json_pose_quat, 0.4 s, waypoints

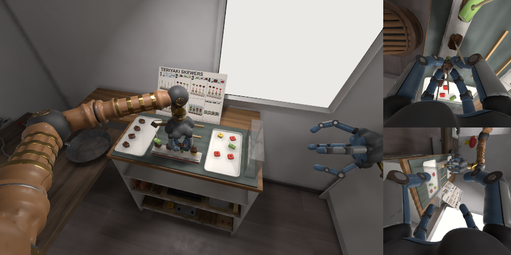R 561 -392 260, 12 94 -33, 73 14 67, 112, tips 0 -66 179, 66 0 179, 0 66 178, -66 0 178. L 649 125 99, 0 0 -100, 56 83 0, 32, tips 0 25 179, 23 -1 179, 0 -26 180, -24 -1 179. Base. Head 7 45. Camera 117 8 759, 70 9 -71, 12 -99 0
{"right": {"position": [0.561, -0.392, 0.260], "rotation": [0.187, -0.359, -0.731, -0.549], "gripper": 0.112, "thumb": [0.000, -0.066, 0.179], "index": [0.066, 0.000, 0.179], "middle": [0.000, 0.066, 0.178], "ring": [-0.066, 0.000, 0.178]}, "left": {"position": [0.649, 0.125, 0.099], "rotation": [0.001, -0.295, -0.956, 0.001], "gripper": 0.032, "thumb": [0.000, 0.025, 0.179], "index": [0.023, -0.001, 0.179], "middle": [0.000, -0.026, 0.180], "ring": [-0.024, -0.001, 0.179]}, "base": [0.000, 0.000, 0.000], "head": [0.121, 0.779]}

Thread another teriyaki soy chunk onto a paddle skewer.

{"right": {"thumb": [0.000, -0.065, 0.179], "index": [0.066, 0.000, 0.178]}, "left": {"position": [0.649, 0.124, 0.100], "gripper": 0.034, "thumb": [0.000, 0.026, 0.179], "index": [0.024, -0.001, 0.179], "middle": [0.000, -0.027, 0.180], "ring": [-0.025, 0.000, 0.179]}}
